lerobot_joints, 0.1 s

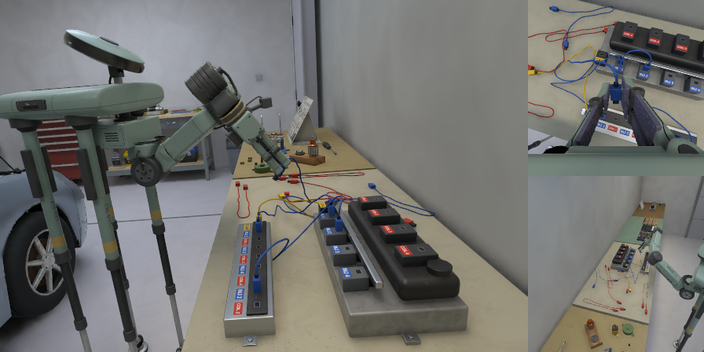R joints -9 124 85 80 94 109 -99, 763 -243 238, 51 32 -80, 54 -84 0, 18. Torso joints 591. Base. Camera 977 -1020 447, -29 91 -29, 96 28 -8
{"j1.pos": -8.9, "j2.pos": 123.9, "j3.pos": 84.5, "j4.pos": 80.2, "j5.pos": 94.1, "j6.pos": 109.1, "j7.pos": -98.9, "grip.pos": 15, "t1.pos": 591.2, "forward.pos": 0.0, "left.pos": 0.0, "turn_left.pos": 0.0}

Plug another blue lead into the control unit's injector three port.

{"j1.pos": -5.8, "j2.pos": 123.1, "j3.pos": 86.4, "j4.pos": 88.3, "j5.pos": 101.2, "j6.pos": 108.5, "j7.pos": -103.3, "grip.pos": 0, "t1.pos": 591.2, "forward.pos": 0.0, "left.pos": 0.0, "turn_left.pos": 0.0}
